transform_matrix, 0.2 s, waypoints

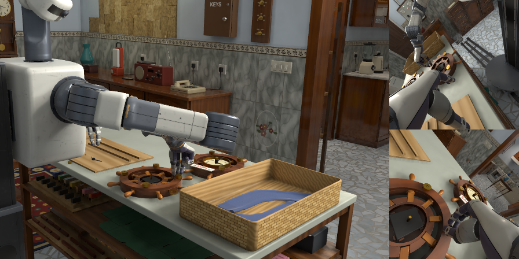R 515 -79 61, 4 1 -100, 89 45 4, 4, tips 28 37 124, 24 58 126, 6 55 124, -10 41 66, -21 39 59. L 357 282 132, 0 0 -100, 0 100 0, 96, tips 15 12 123, 24 -101 126, 6 -106 126, -10 -40 66, -22 -39 60. Base. Camera -484 -1149 599, 69 68 -25, 71 -70 3
right matrix: -0.454 0.890 0.041 0.515 0.891 0.454 0.007 -0.079 -0.013 0.040 -0.999 0.061; gripper: 0.004; thumb: 0.028 0.037 0.124; index: 0.024 0.058 0.126; middle: 0.006 0.055 0.124; ring: -0.010 0.041 0.066; little: -0.021 0.039 0.059
left matrix: -1.000 0.004 0.001 0.357 0.004 1.000 -0.001 0.282 -0.001 -0.001 -1.000 0.132; gripper: 0.096; thumb: 0.015 0.012 0.123; index: 0.024 -0.101 0.126; middle: 0.006 -0.106 0.126; ring: -0.010 -0.040 0.066; little: -0.022 -0.039 0.060
base: 0.000 0.000 0.000

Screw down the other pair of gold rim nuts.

right matrix: -0.302 0.953 0.001 0.508 0.953 0.302 0.002 -0.083 0.002 0.002 -1.000 0.035; gripper: 0.013; thumb: 0.020 0.036 0.125; index: 0.024 0.059 0.125; middle: 0.007 0.070 0.132; ring: -0.010 0.040 0.066; little: -0.021 0.039 0.060
left matrix: -1.000 0.004 -0.002 0.360 0.004 1.000 0.000 0.280 0.002 0.000 -1.000 0.132; index: 0.024 -0.105 0.124; little: -0.021 -0.039 0.060
